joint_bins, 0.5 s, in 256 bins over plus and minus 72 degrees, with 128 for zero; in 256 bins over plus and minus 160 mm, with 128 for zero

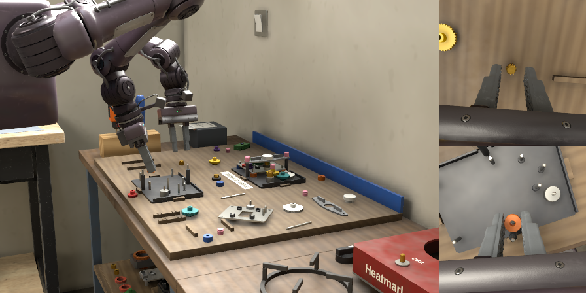R joints 112 9 -120 126 -72 -11 48, 366 -67 86, 32 -14 -94, -41 -91 0, 19. L joints 105 26 -127 82 -50 27 -130, 554 117 73, -5 -26 -97, -99 17 0, 26. Torso joints 728. Base. Camera -254 -1377 487, 52 82 -24, 84 -54 -1

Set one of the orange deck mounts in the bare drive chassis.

125 125 125 126 130 125 130 0 128 128 128 128 128 128 128 61 127 128 128 128
